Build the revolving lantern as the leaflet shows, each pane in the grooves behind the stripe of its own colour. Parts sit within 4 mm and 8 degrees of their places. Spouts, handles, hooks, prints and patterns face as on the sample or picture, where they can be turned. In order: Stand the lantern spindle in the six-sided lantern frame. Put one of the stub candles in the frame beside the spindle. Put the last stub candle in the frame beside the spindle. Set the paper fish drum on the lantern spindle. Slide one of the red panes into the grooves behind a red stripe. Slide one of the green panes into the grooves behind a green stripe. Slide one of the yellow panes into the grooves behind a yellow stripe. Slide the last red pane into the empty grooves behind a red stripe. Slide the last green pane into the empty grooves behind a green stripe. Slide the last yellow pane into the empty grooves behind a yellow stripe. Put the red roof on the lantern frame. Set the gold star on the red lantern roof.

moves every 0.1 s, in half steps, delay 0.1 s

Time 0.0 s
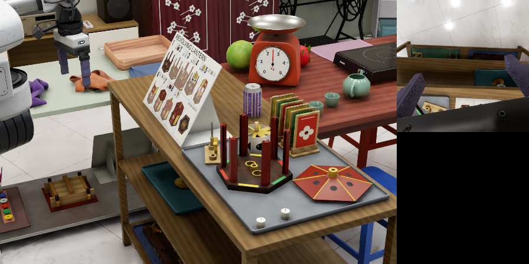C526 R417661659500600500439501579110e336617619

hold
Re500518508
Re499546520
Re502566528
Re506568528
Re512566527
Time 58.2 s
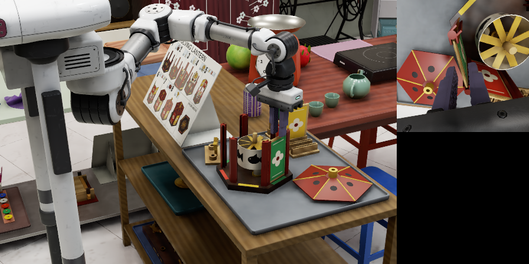C526 R550684624500600500431500572016e471624670

R530452576502518502500e500486496
R535478590502520504500e508500498
R537498596504520502500
R537508598504520502500
R537514598504522502500
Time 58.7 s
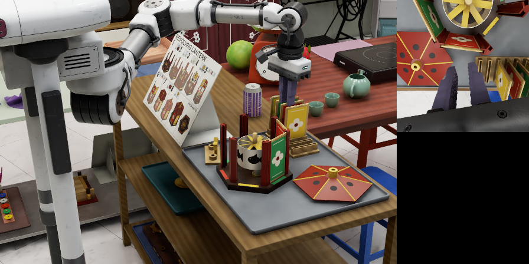C526 R559676646498600502444497583016e473624670

R539516596506522502500
R539518596506520502500e528512490
R535524590504520502500e530514490
R526536569504514500500e522520495
R516546543504508500500e514526499
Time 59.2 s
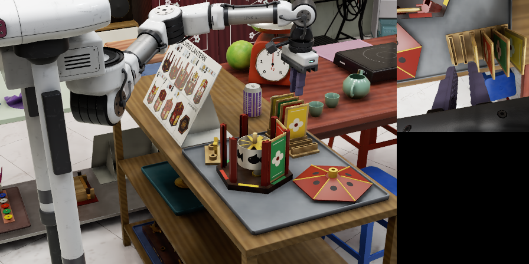C526 R569681670497600505460494592016e480629668

R507538522e506520502
R502522508502502500500e500512502
R502510502e498504500
Re498496498
hold
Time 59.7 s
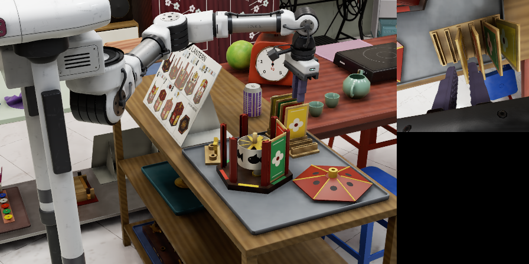C526 R571688675497600507463492592016e481632668

hold
hold
hold
R500508500
R498516500
R498528502
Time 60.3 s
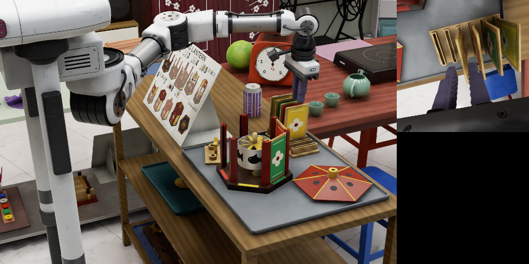C526 R571689675497600507463492592016e481632668

R498538504
R498542504
R500536502
R500524502
R500514502500500498484
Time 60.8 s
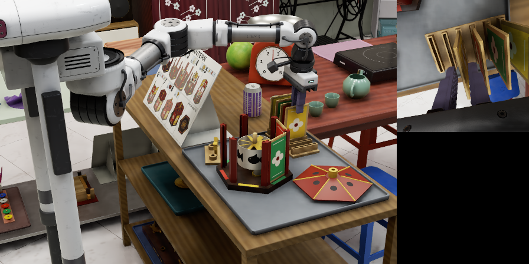C526 R570698675497600507463492592016e481638669

hold
R500502500
hold
hold
hold
